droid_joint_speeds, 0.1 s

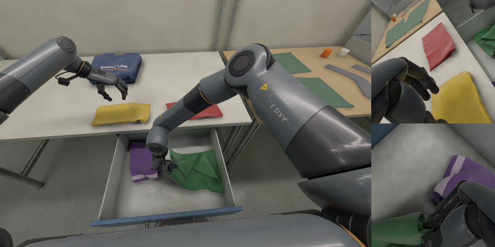R joints 99 14 -122 86 -73 39 170, 365 47 730, 1 -56 -83, -1 83 -56, 2, tips 17 32 124, 24 49 125, 6 50 126, -13 47 121. L joints 57 65 -46 80 113 -75 -58, 626 262 946, 0 -3 -100, -19 98 -3, 42, tips 17 -18 124, 26 -76 125, 6 -76 125, -15 -76 121. Torso joints 617. Base. Head -5 52. Camera 125 -6 1365, 61 -5 -79, -9 -100 0

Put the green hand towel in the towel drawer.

[-0.11, -0.13, 0.07, -0.19, 0.05, -0.01, -0.06, 1.00, 0.000, 0.000, 0.000, 0.000, 0.000, 0.000, 0.000, 0.000, 0.000, 0.000, 0.000, 0.000, 0.00, 0.00, 0.00, 0.00, 0.00, 0.00, 0.00, 0.56, 0.000, 0.000, 0.000, 0.000, 0.000, 0.000, 0.000, 0.000, 0.000, 0.000, 0.000, 0.000, 0.000, 0.000, 0.000, 0.00, 0.00, 0.00]
